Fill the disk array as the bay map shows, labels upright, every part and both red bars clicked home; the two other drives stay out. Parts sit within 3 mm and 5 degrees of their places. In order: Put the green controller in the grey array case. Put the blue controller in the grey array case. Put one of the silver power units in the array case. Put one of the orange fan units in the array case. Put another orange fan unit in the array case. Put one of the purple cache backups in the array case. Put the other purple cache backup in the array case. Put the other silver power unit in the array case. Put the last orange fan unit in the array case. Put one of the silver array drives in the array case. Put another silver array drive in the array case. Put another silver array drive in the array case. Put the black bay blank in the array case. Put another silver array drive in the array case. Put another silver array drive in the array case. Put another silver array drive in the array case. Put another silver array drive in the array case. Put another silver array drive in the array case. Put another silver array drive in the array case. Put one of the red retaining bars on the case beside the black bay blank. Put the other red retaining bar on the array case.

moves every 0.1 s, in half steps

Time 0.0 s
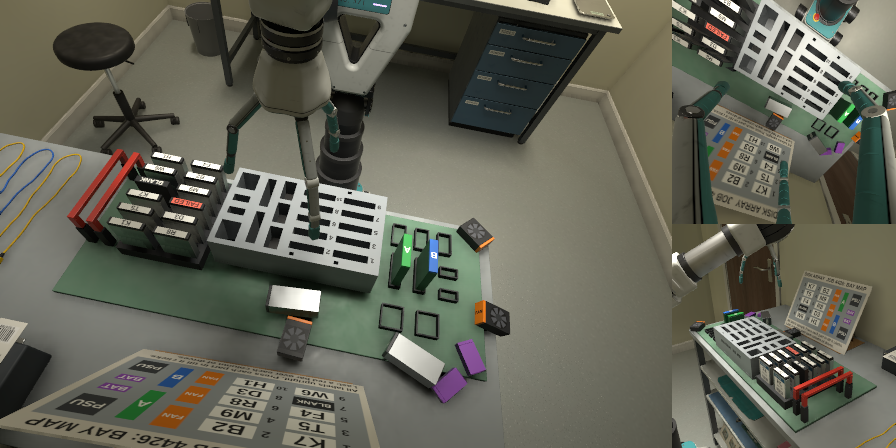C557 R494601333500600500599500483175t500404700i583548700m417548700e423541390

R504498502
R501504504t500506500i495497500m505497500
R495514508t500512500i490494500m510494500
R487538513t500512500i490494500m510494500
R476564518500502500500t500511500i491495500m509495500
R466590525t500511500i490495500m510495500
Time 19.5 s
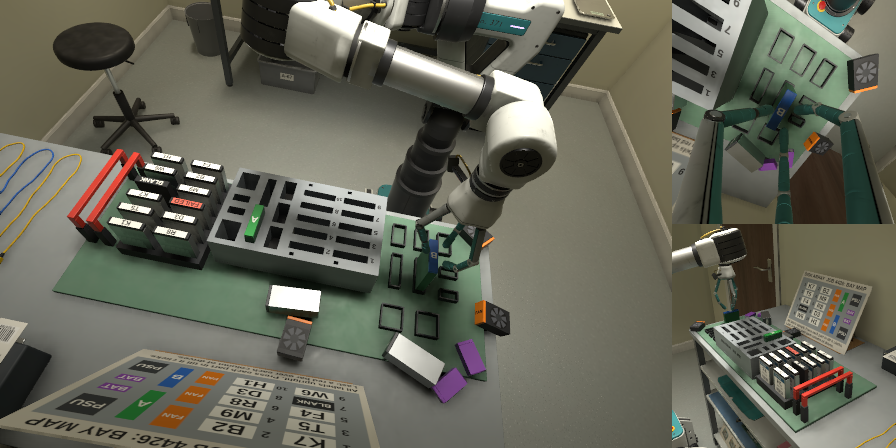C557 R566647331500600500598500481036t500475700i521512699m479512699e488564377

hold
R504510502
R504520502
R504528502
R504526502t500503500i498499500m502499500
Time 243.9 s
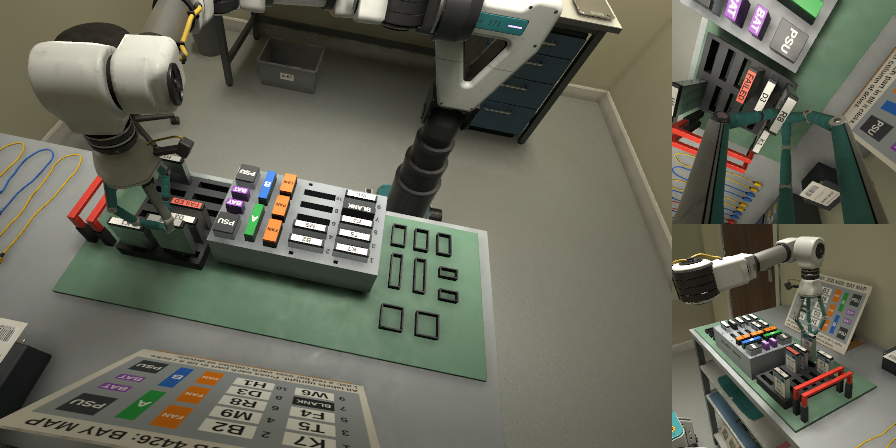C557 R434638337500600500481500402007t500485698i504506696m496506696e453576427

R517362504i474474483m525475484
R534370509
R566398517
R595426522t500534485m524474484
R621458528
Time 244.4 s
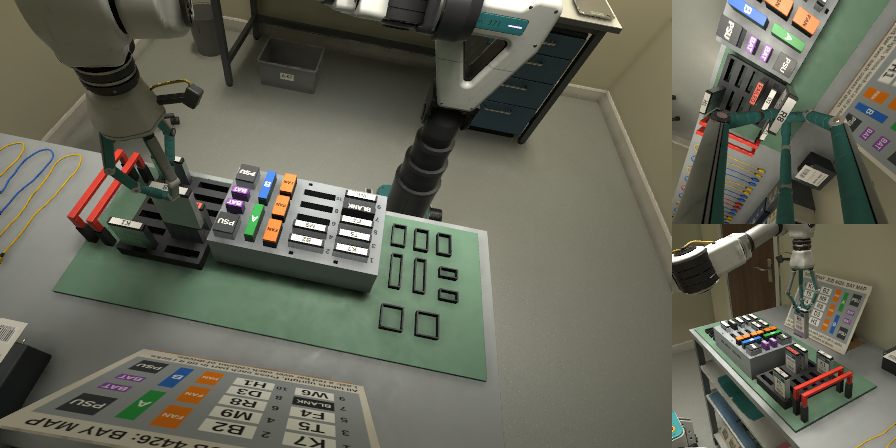C557 R444618339499600500481500402007t500484698i504506697m496506696e454569427

R634478530i475474483m523474484
R641490533e495498522
R643494533i476473483m522474484
R645496532t500533486i469478480m531479481
R645496532
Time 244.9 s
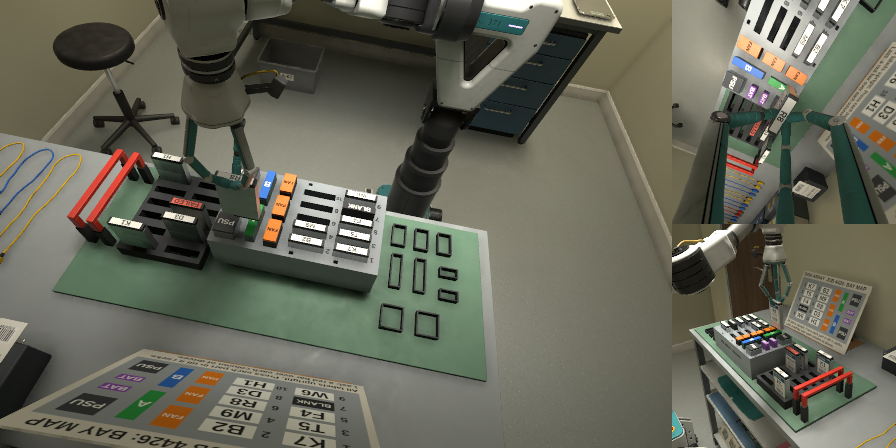C557 R471616344499600500481500402007t500485698i504506696m496506696e453568431

R645498532
R642498531
R637504530e506486487
R624510529
R594522523
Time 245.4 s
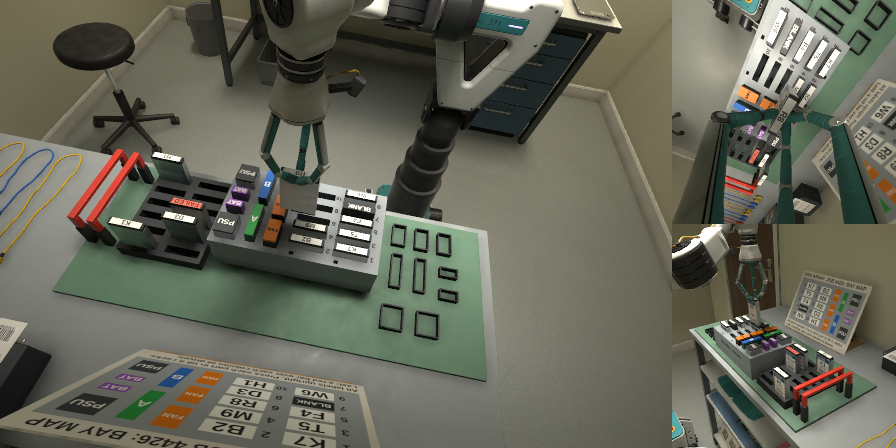C557 R497618349499600500481500402007t500485698i504506696m496507696e455566428

R562530515
R533530510
R515524505
hold
hold
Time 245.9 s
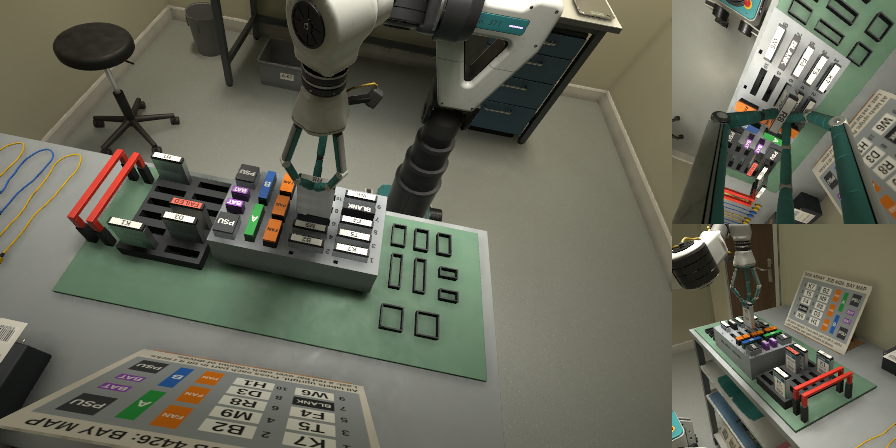C557 R502623350499600500481500402007t500485698i504506696m496507696e455566426

hold
hold
hold
R502500506498500497500
R499504510497500495500
R499512510
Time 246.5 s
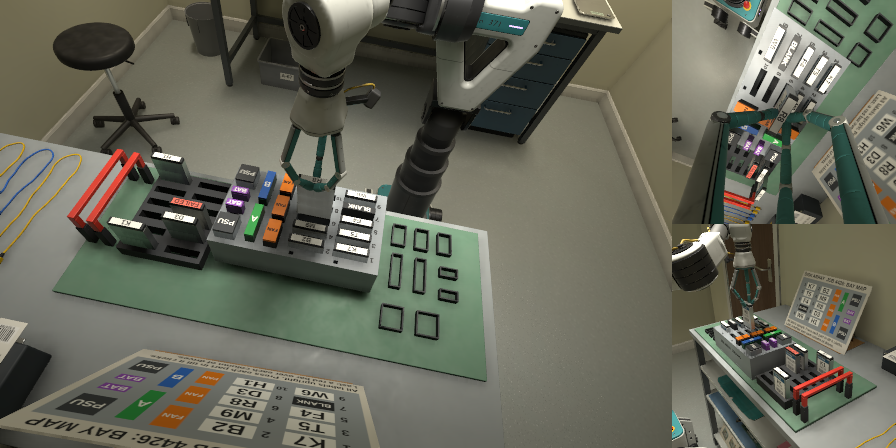C557 R502624351501600499481500402007t500485698i504506696m496507696e454567428

R500518507
R502522503
R504522502
R504518502
R504516502
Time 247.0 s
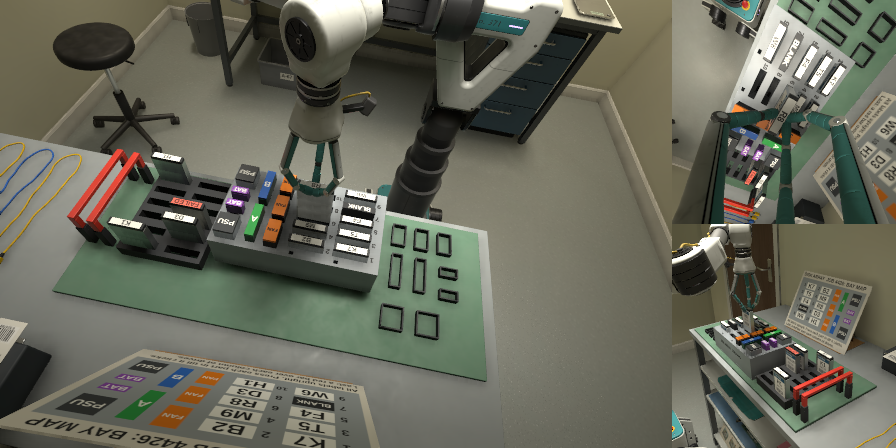C557 R502628351502600499481499402007t500485698i504506696m496507696e454569429

R503514501
R503514501
R502510503
hold
hold
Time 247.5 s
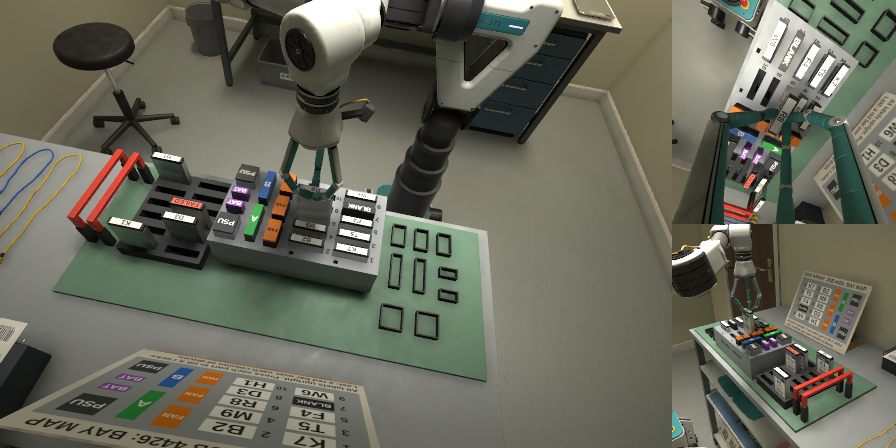C557 R502631351502600499481499402007t500485698i504506696m496507696e453571429

hold
R503496501
hold
R503498501t500534485i468477479m531477480
R504506502i467477479m532477480
R504520502m532477479
R504546502i467476478
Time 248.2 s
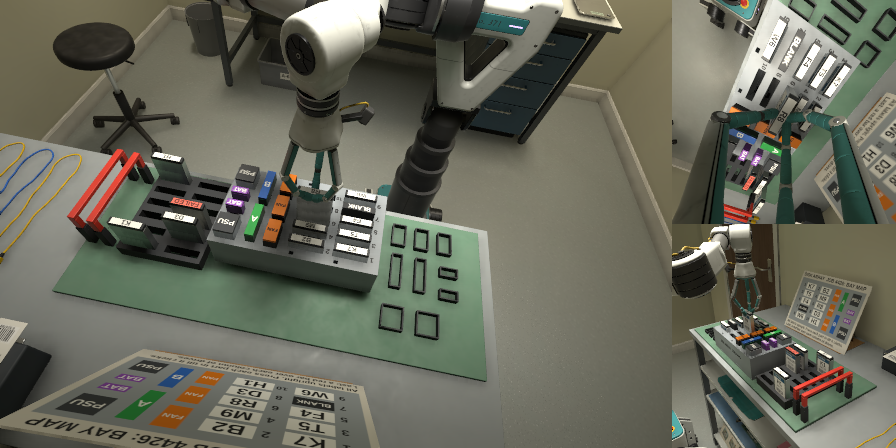C557 R502633351502600499481499402007t500485698i504507696m496507696e453571429

R503568501e493524512
R501582502e495522510
R501582502t500535485
R502576503m533477479
R502566503
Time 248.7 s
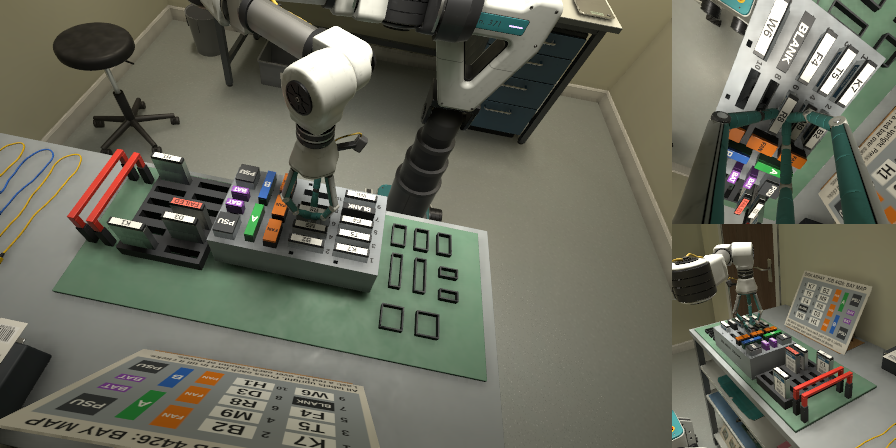C557 R502648351502600499481499402007t500485698i504507696m497507696e453575430

R502554503m532477479
R503548505t500534485
R502546503t500536484i465474476m535475477
R501536502t500538482i463473474m537473475
Rt500541481i460472472m539473473
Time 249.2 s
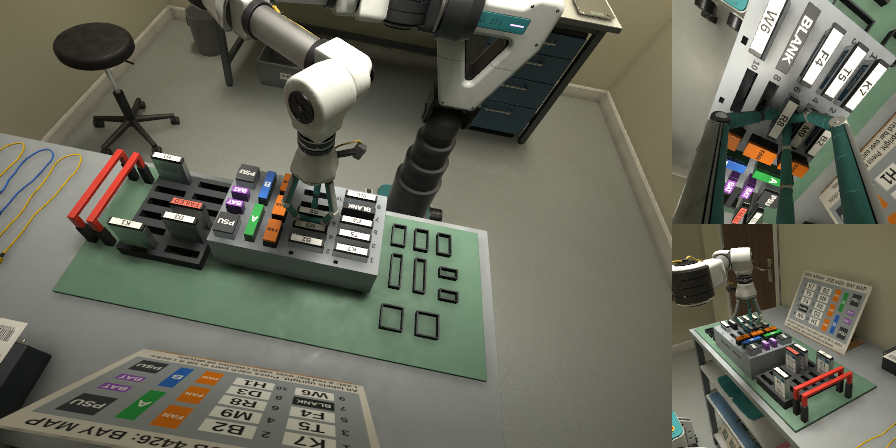C557 R502652351501600497481498402007t500486697i503507696m497507695e452577430

Rt500542480i459471470m540472471
Rt500542479i458471469m541471470
hold
R501526502t500533486i467477479m532477480
R501510502t500511497i488492495m512492495
R501494502t500499500i500500501m499500500
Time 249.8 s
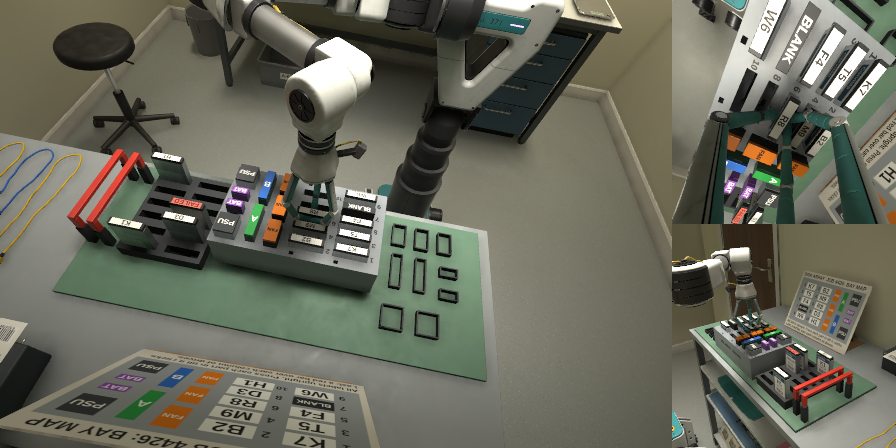C557 R502652351501600497481497402007t500486697i504507696m497507696e452577431

R501488502t500498500i501500500m499500500
R501480502t500498500i501500500m498500500
R500464500t500498500i502501499m498501500
R496446501t500497500i502501499m497501500
R474440500m498501500
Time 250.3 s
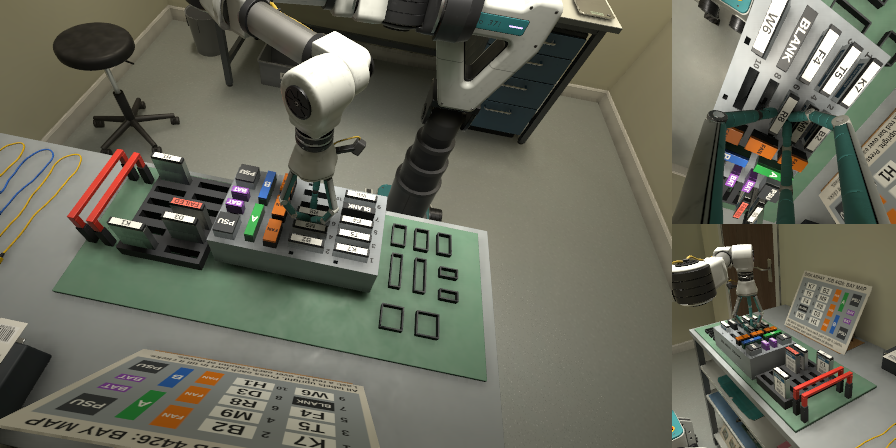C557 R502648351502600499481499402014t500482697i507509697m494509696e452576430

R446446497t500499500
R409462495t500499501i506502501m494501501
R379478490501500502500i508502502m492501502e492508543
R362490490t500499502i509501503m491501503e493508540
R352496489m494501502
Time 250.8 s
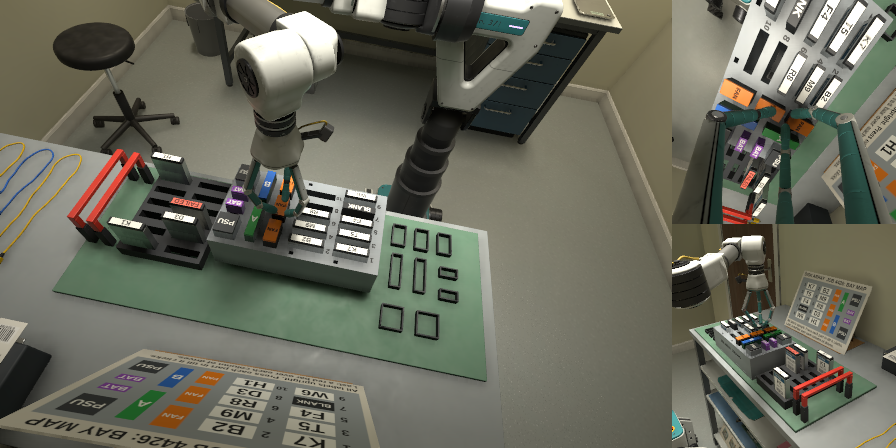C557 R484641350502600499481499402025t500479699i515511698m486510698e451576436

R352496489t500499501i504500501m496501501
R349498488501500504500
R349496488
R350498490
R358504490
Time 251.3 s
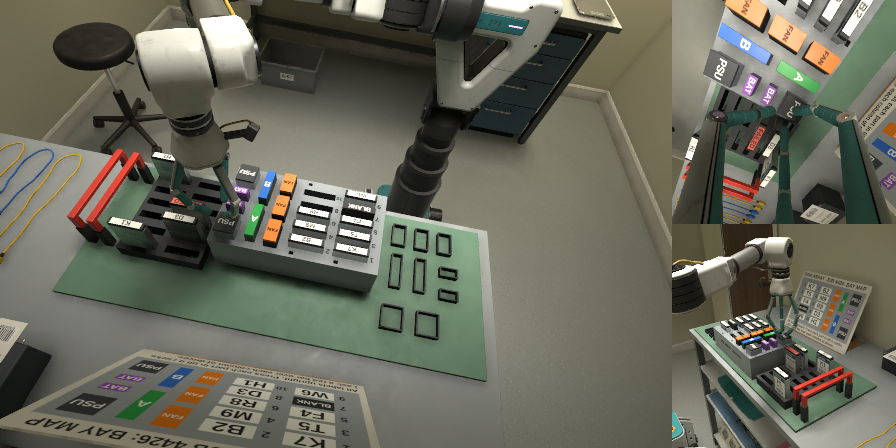C557 R455641347501600500481500402030t500479699i519511699m482511699e451578439

R370510491e502500482
R405520493e501500480
R440526496e502500484
R471522500
hold
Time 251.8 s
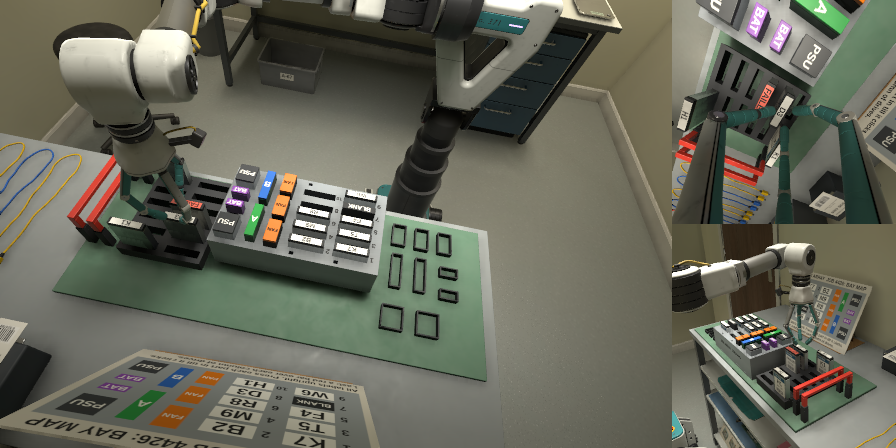C557 R437644346501600500481500402030t500479699i519511699m482511699e451578437

R498502501499500503500
hold
hold
R503510501
R503522501
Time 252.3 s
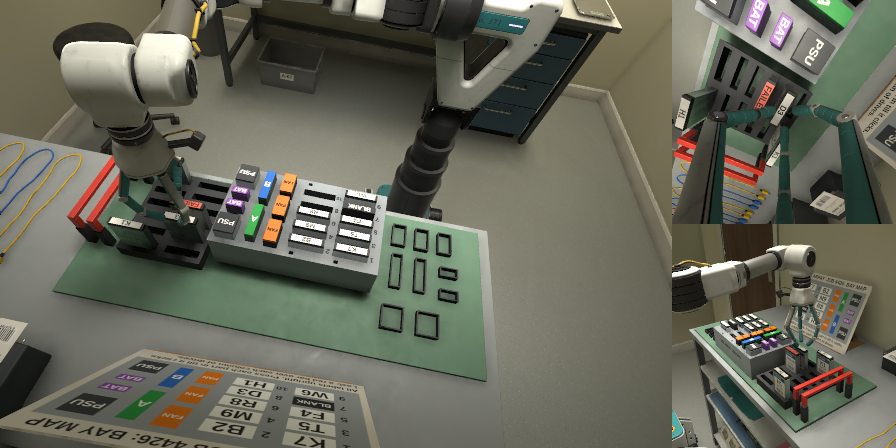C557 R436646346500600500481500402030t500479699i519511699m482511699e451578437

R503530501
R503528501t500503500i498499500m501498500
R503520501t500505500i496498500m503497500
R504512502t500505500
Rt500505500i496498500m504498500
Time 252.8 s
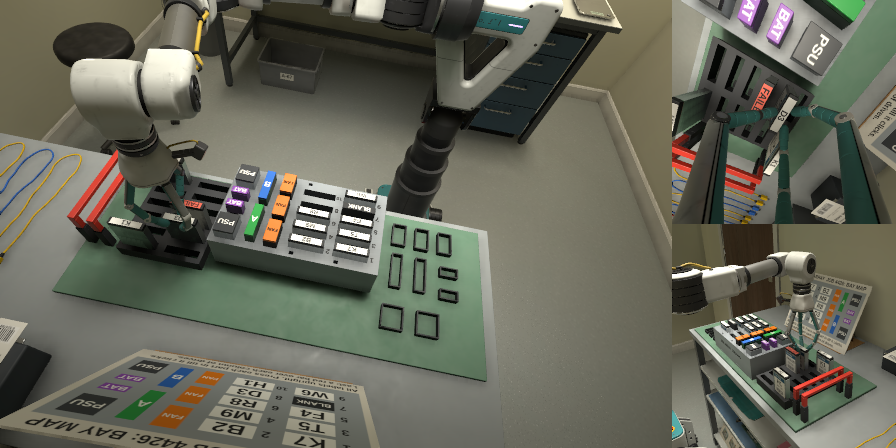C557 R436651345500600500481500402023t500483700i515509699m484509699e451579437

Rt500501500i496497500m504498500
Ri496497500
Rt500503499i499499499m501499499
Rt500516495i486491494m514491494
R501496502t500529488i472482485m528482485
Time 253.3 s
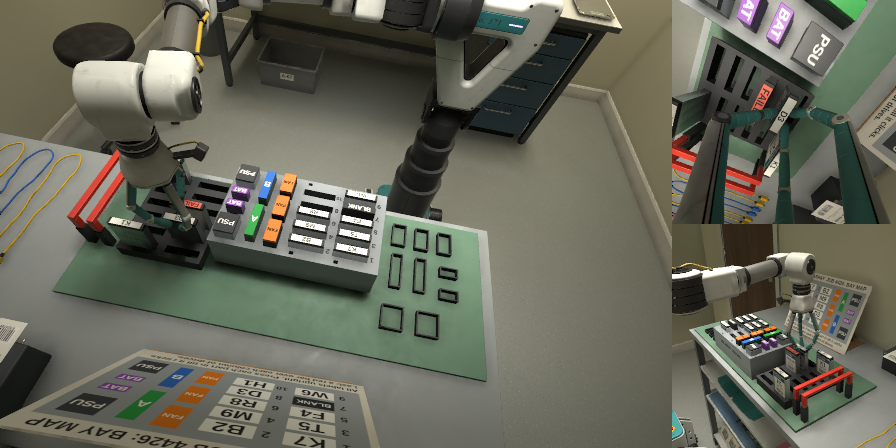C557 R436652345500600500481500402017t500484699i511508699m488508698e451579437

R501484502t500535484i462476478m537476479
R501468502t500535484i472476482m527476483
R503436501t500533485i474475483m525476484
R506408501t500532486i476475484m524475485
R506380501i477474484m523475485
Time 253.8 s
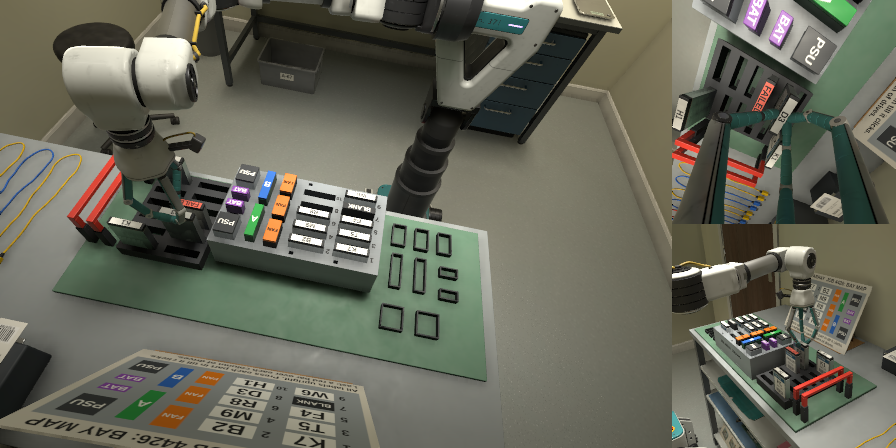C557 R435645345500600500481500402008t500486698i504507697m496508696e451578437

R507364503t500532487i477474485m522475486e507464481
R518364505e507462481
R534372509t500532486i479474485m520475486e507460486
R568398516t500531486i481475486m519475487
R596428523t500530488i483476488m516476489
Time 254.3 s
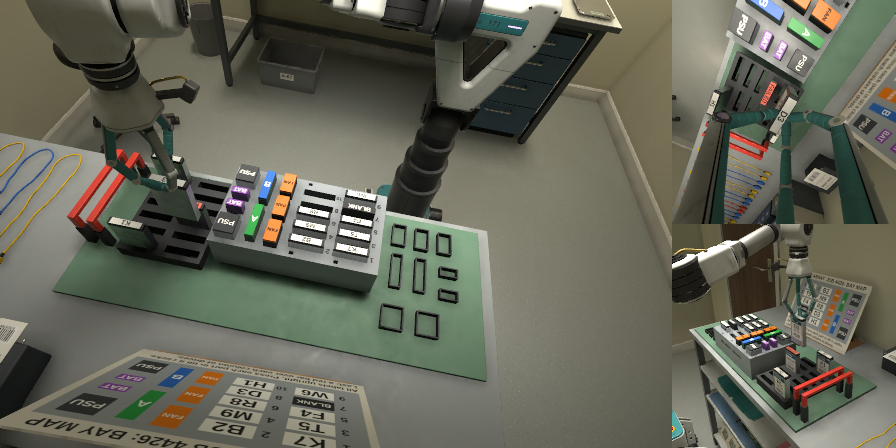C557 R440621346499600499481499402007t500485699i504506697m496506696e452572435

R622458526i484476488m515477489
R634478530t500531487m515476489
R641490530
R643494533i486476489m514476490
R645496532
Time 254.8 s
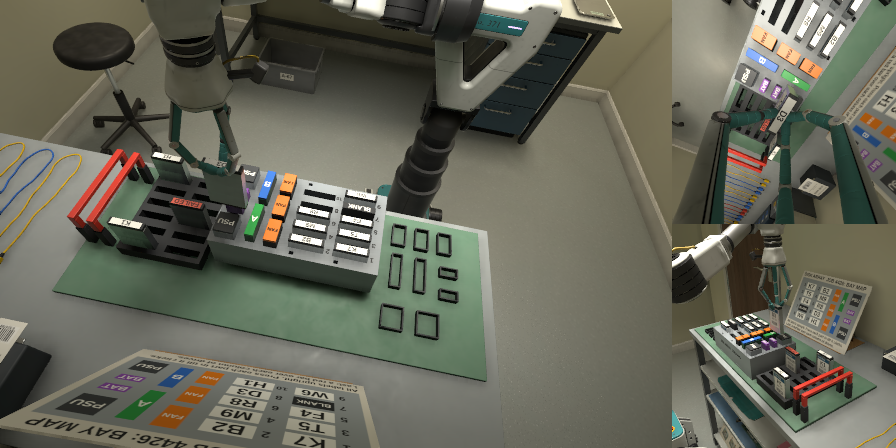C557 R464616351499600499481499402007t500484699i504506697m496506696e452571438

R645496532e502488496
R645498532t500533486i486476489m513476490
R642498531i487476489m512476490
R637504530
R623510527i488475490m510476491
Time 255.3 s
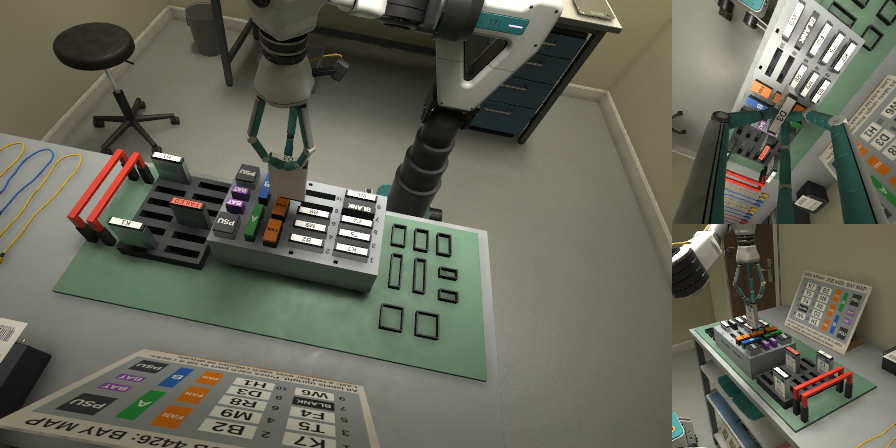C557 R491617356499600499481499402007t500484699i505505697m496505697e453568435

R594522520
R562530515i489475490m509475491
R533530510
R516524506
hold
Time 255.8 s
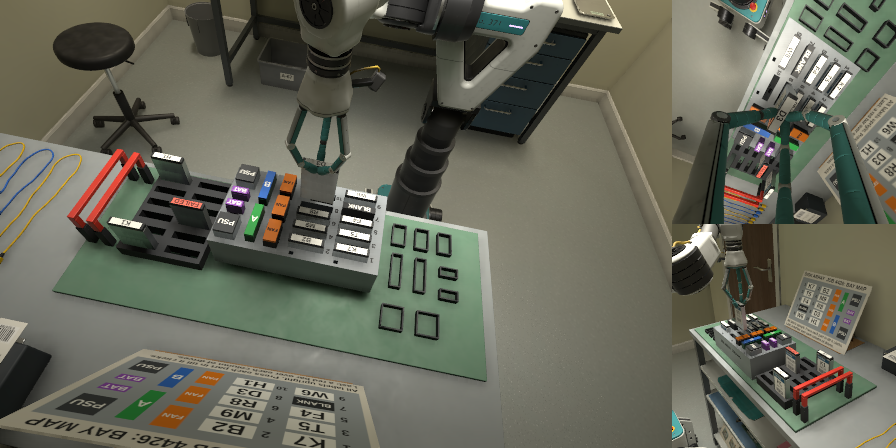C557 R504622359499600500481500402007t500483699i504505697m495505697e453568432

R504504502
hold
hold
hold
R502508503499498498500
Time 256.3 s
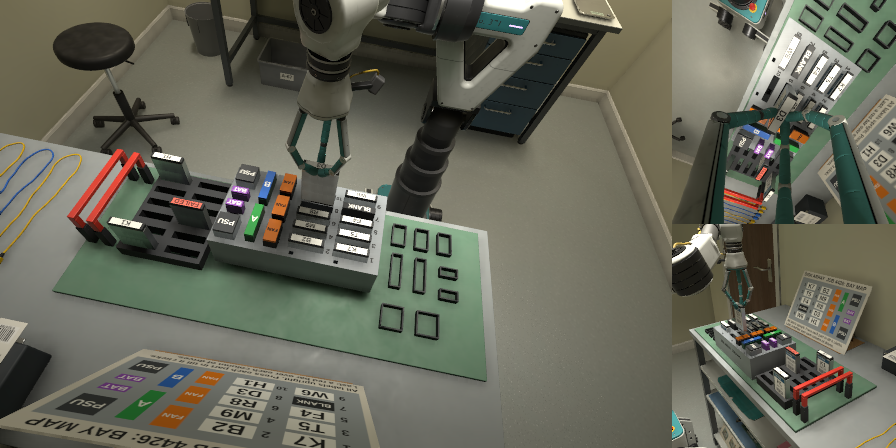C557 R504623359500600500481500402007t500483699i504505697m495505697e453569432

R501518504
R499526506
R499524503499500498500
R501520502
R503516501e498504511
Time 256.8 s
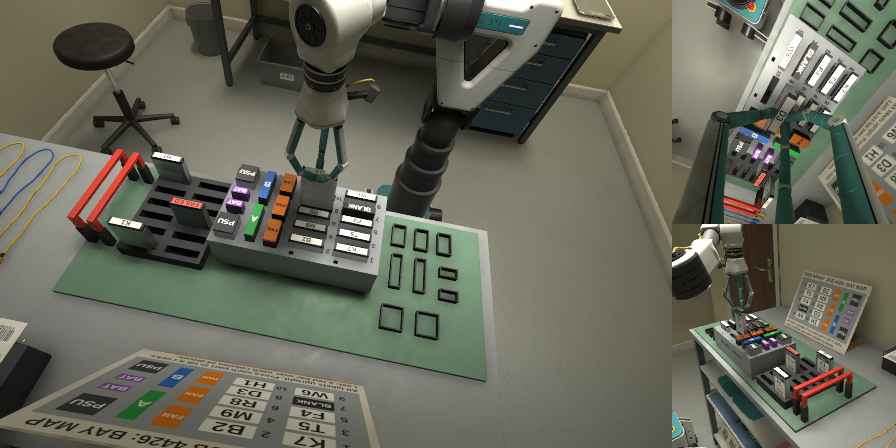C557 R504628359501600499482499402007t500483699i504505697m495505697e452571434

R502516503
R501514502
R503510501
Rt500535485i490475490
R504500502
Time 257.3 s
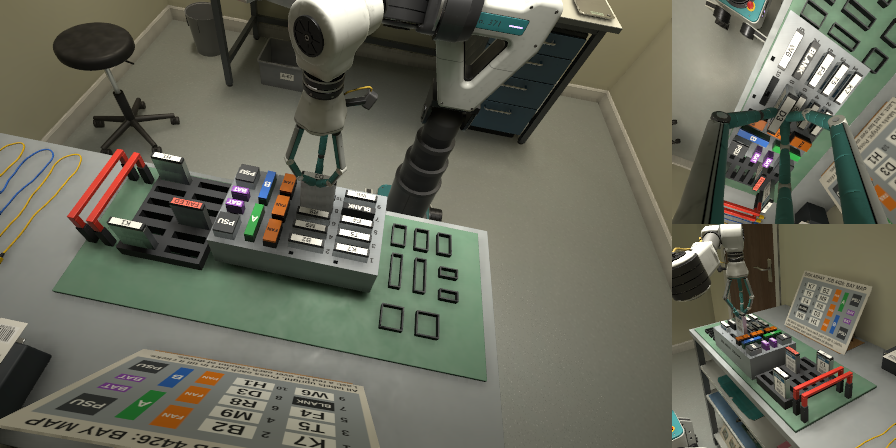C557 R503631359501600499482499402007t500483699i504505697m495505697e452571435

hold
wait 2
R503506501
R503520501
R504546502
R502568503
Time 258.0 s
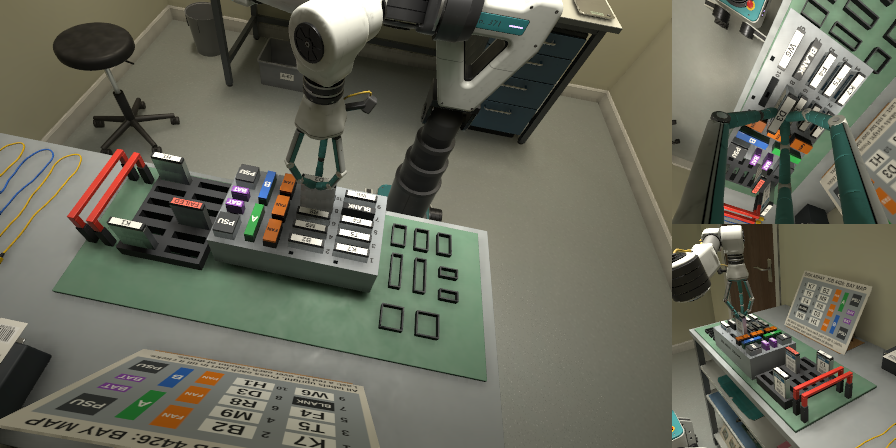C557 R504634359501600499482499402007t500483699i504505697m495505697e452572435

R502580503
R501582502
R503576501
R503568501
R502554503
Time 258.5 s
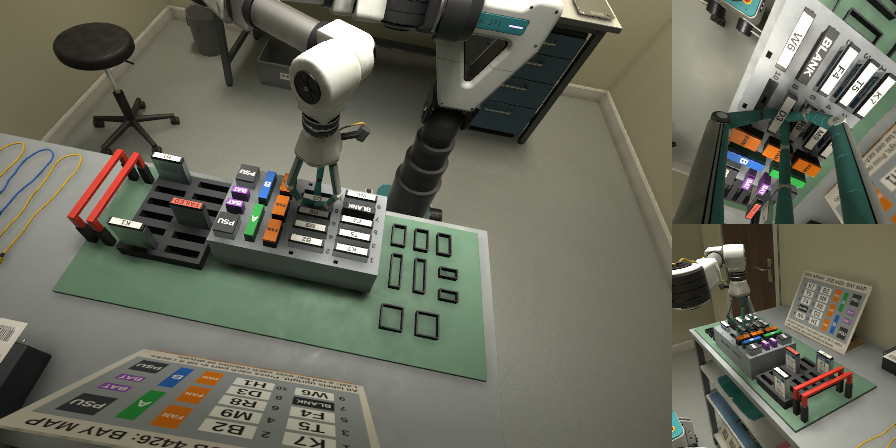C557 R503648359501600499482499402007t500483699i504505697m495505697e451577435

R503546505t500533487i473482484m527483484
R502544503t500539484i467479479m533479479
Rt500541481i464477476m536477476
R501530502t500543480i463475474m538476475
Rt500543480i462474473m539474474
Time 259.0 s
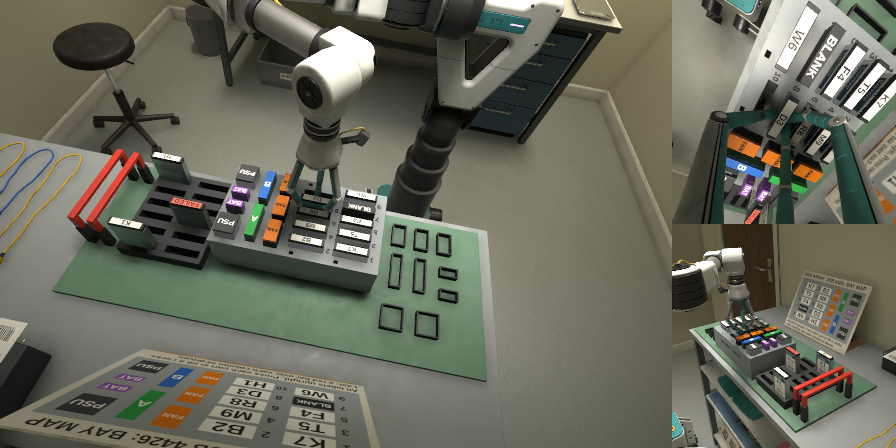C557 R504651359500600498482498402006t500484698i503506696m496506695e451578435

Rt500546478i459472470m542472471
Rt500547477i458471469m543472469
R500526500t500546478m542472470
R500512500t500535485i470478480m531479481
R500496500t500513497i495493497m506493497e498492501
R500488500t500496501i514504503m487504503
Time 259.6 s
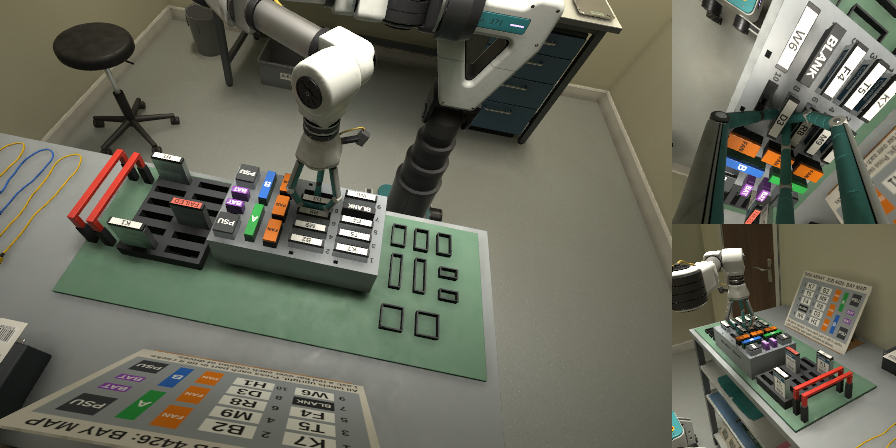C557 R504651359500600498482498402007t500485698i503506696m497506696e451578436

R500482500t500493502i515505504m485505504
R501466502t500493501i515505503m483505504
R495450503i513505503m484505504
R478442510t500499500m490505502
R452446517t500501500i501501500m499501500
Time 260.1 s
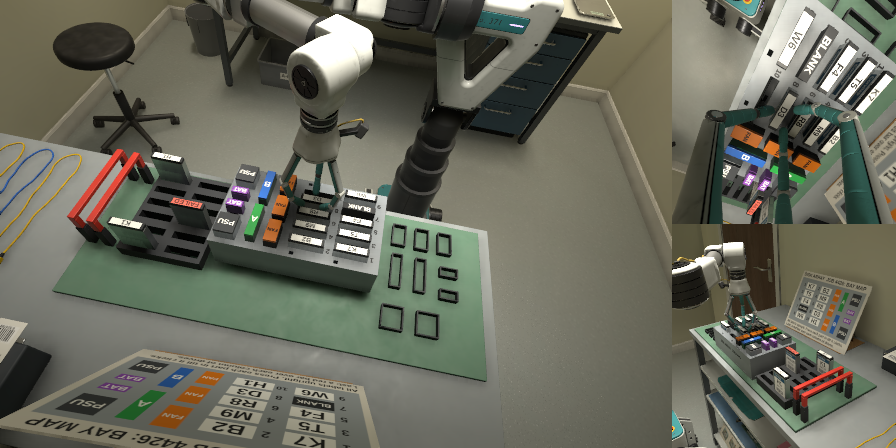C557 R502645359501600499482499402036t500477699i522512700m477512700e451576437

R419462529t500502500i498499500m503499499
R390476536m505498499
R371490544i498499500
R363496546501500502500
R361496547
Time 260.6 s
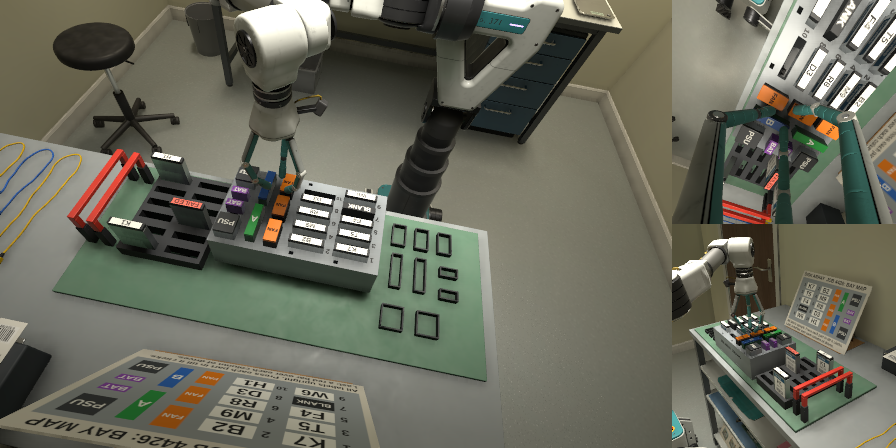C557 R482641366501600499482499402031t500479699i519511700m481511699e450581452

R360498548
R359496547e507528569
R359498547502502503500e508528559
R360498546e508524549
R360496546e507520541
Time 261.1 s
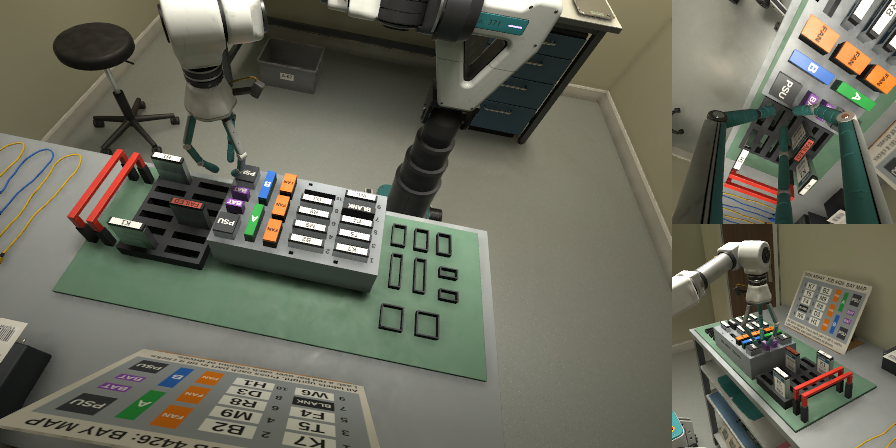C557 R454641375501600500481500402031t500479699i519511700m481511699e451586465

R360496546e508514531
R361498547e505512523
R368506543e505510516
R380514540
R413522531
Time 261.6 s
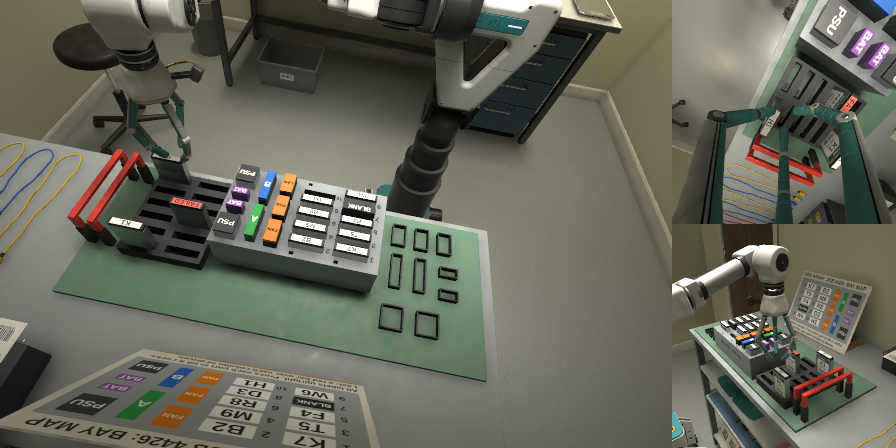C557 R427642383501600500481500402031t500479699i519511700m481511699e452588470

R447526521
R475520509
hold
hold
hold
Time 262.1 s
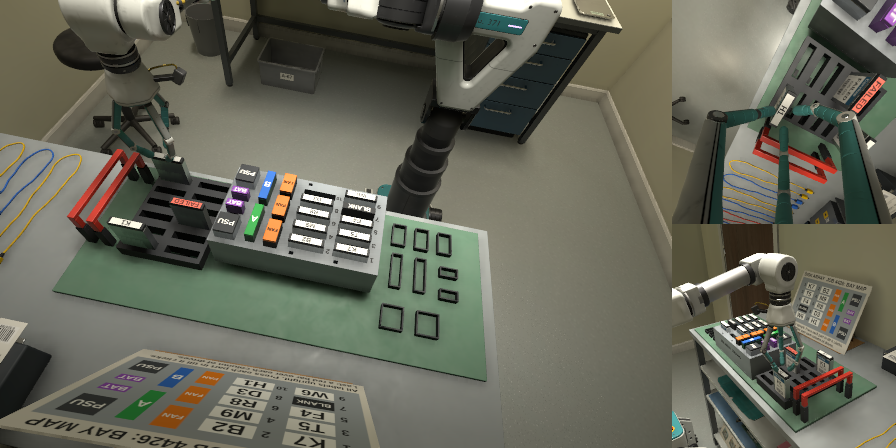C557 R420646385500600500481500402031t500479699i519511700m481511699e452589471

hold
R504510502
R504522502
R504530502
R503530501t500502500i497498500m502499500
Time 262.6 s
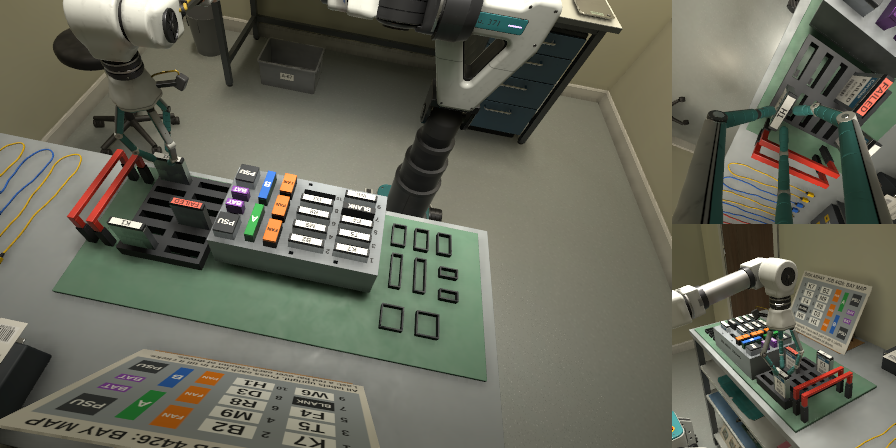C557 R420649385500600500481500402031t500479699i519511700m481511699e452589471

R503520501t500505500i495497500m504498500
R503512501m504498500
Rt500505500i495497500m504498500
Rt500499500i496498500m504498500
Rt500499500i499500500m504497500
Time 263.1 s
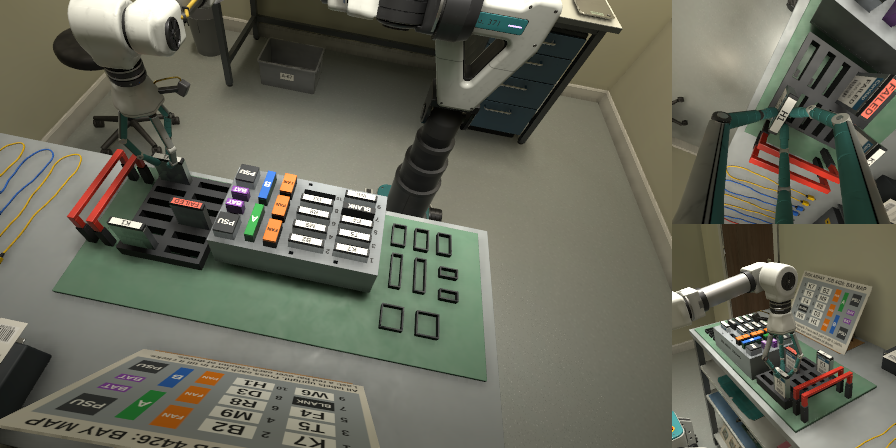C557 R420652385500600500481500402020t500482700i513508700m487508700e452589472

Rt500513496i486491494m514491495
Rt500527490i471483485m528483486
R504494502t500536484i461477477m537477477
R504484502t500534485i472478482m528478482
R504466502t500532487i474477484m526478484
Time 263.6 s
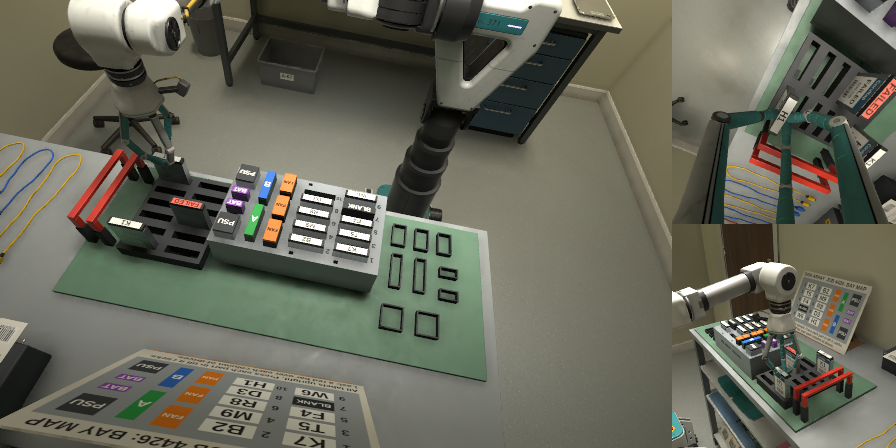C557 R420651385500600500481500402008t500485698i504507697m496507697e452589472

R503432501i474476484m526477484
R503402501m525476484
R503372501t500531487i475476484
R506362501i476476484m524476484
R513380501t500531487i478476485m523476485
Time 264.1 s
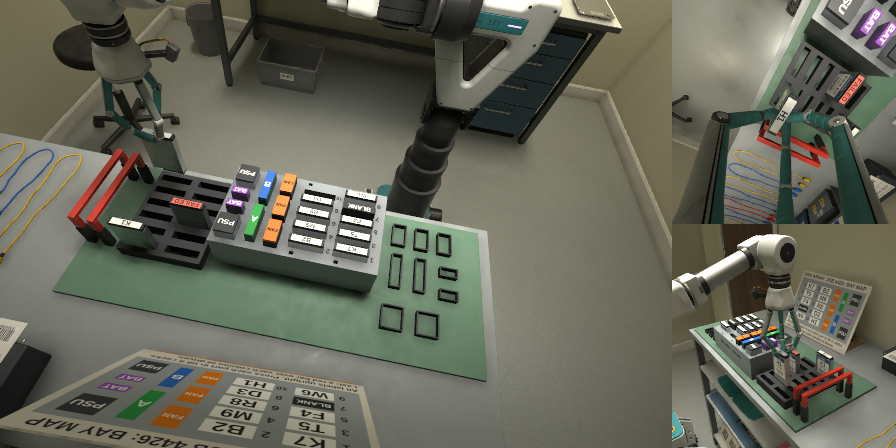C557 R420634385500600500481500402007t500485698i503507697m496507697e451587469

R519410500
R525434498
R527448497
R527452497i478475485m522476485
R552458492
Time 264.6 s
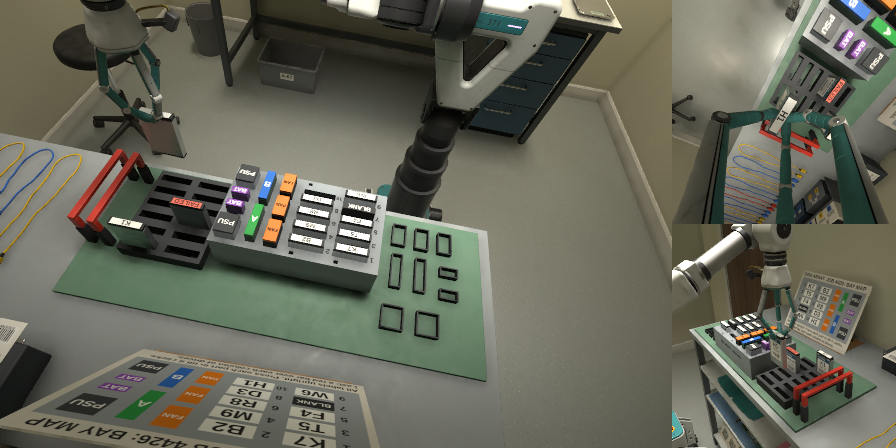C557 R424620384500600500481500402007t500485698i503506697m496506697e451584465

R587464484i479475486e500488493
R622474478e500490493
R641484475t500532487i480474486m521475486e500490488
R650492474e497494485
R651496471
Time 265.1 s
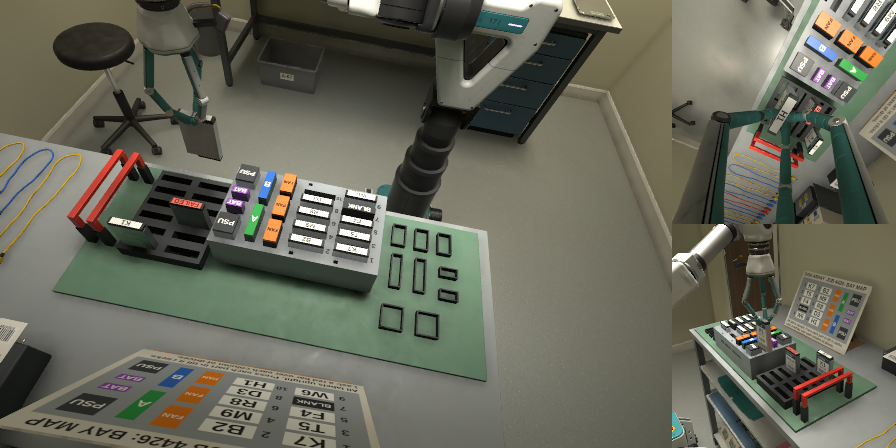C557 R444616380499600500481500402007t500484699i504506697m496506697e451582463

R651496471i482475487m519476487
R652496473e495490460
R652496473t500531487i484475488m517476488
R652498473
R652496473
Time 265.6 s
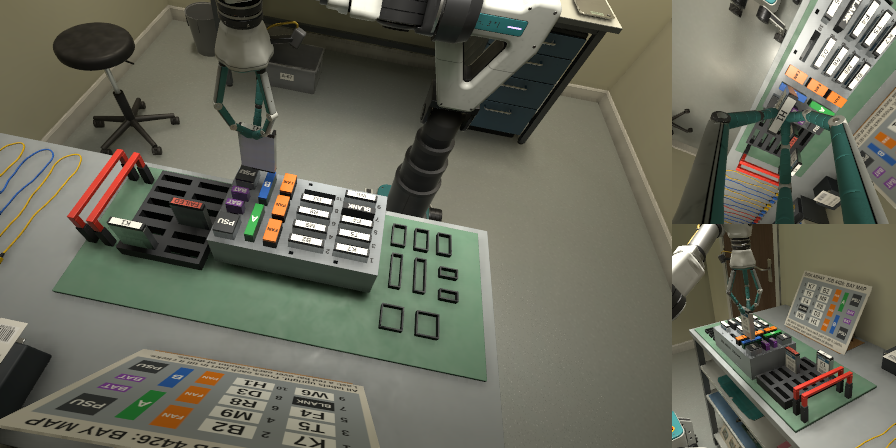C557 R476616373499600500481500402007t500484699i504505697m496505697e450580454

R652498473t500533486i484475488m517475487
R647500476
R639506476
R612516482t500534485i484474487
R578530488
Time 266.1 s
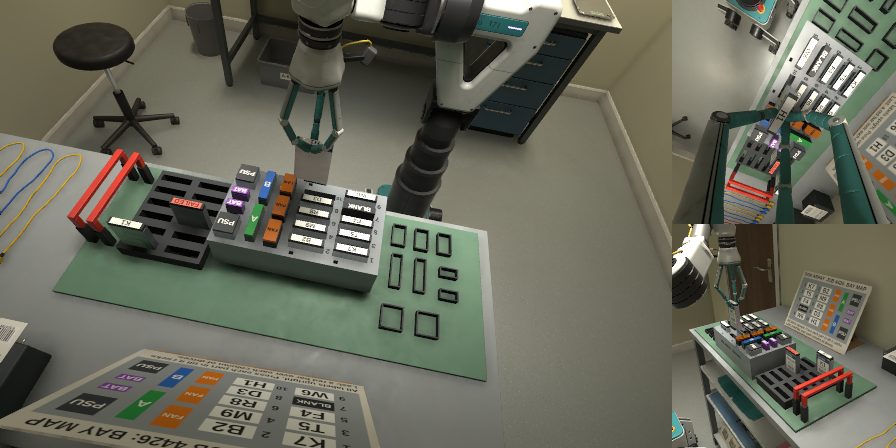C557 R502618368499600500481500402007t500484699i504505697m496505697e451574439

R544532495
R521528499t500535484i483473487m517474486
hold
Rt500536484i483472487m518473486
Rt500538483i483472486
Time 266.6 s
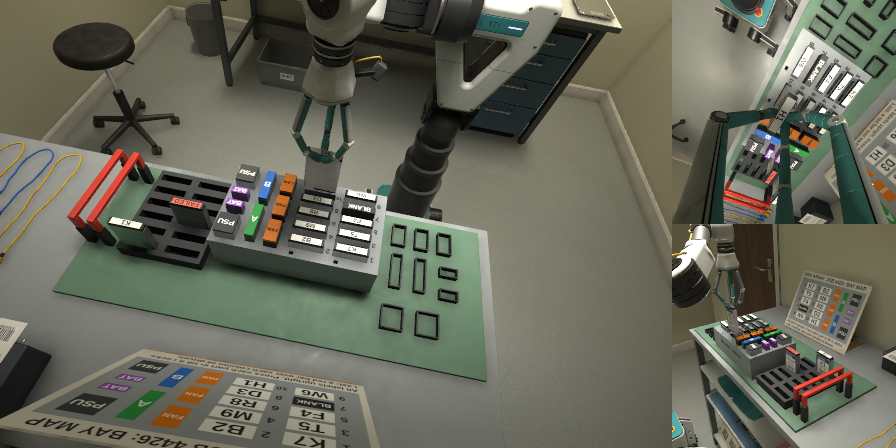C557 R506623367500600500481500402007t500483698i504505697m495505697e452575436

Rm519472485
Ri483471486
Ri484471487m518472486
hold
R502500503499498498500
R499504506497498495500i486471487m516472486
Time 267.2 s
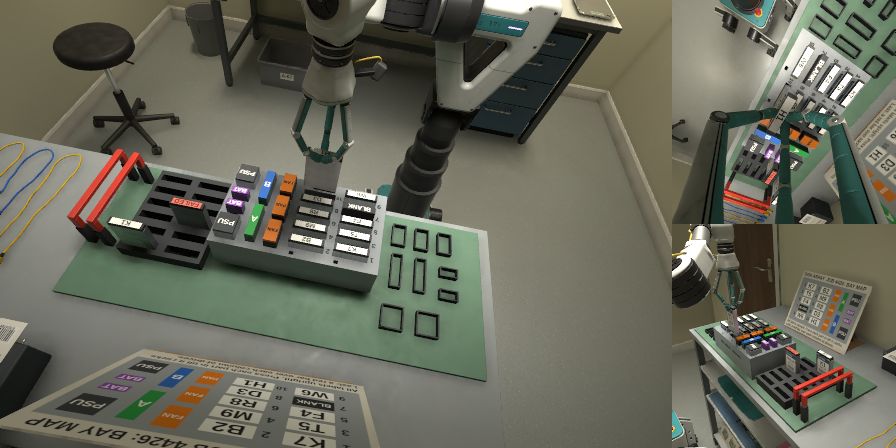C557 R506623367500600500481500402007t500483698i504504697m496505697e451575436

R497510507496498493500
R499514506t500537484i487472488m515473487
R501518504
R503520501
R503520501
